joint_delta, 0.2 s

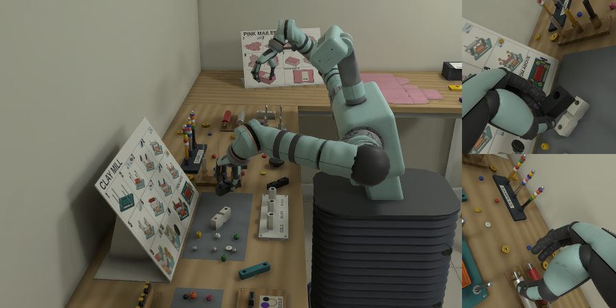R joints 9 93 53 118 145 -112 50, 400 -359 228, -1 0 -100, 91 42 0, 39, tips 12 13 104, 20 65 105, 6 65 105. L joints 83 114 -56 120 135 -62 6, 472 332 131, 0 1 -100, -78 62 0, 12, tips 12 -28 104, 20 -52 105, 5 -52 105. Torso joints 128. Base. Camera 336 1495 783, 10 -90 -43, -99 -10 -2

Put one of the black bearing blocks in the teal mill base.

R500501499501500501500501t500500500i500500500m500500500 L500500499499500500499488t504473488i497514494m499514494 B486451499
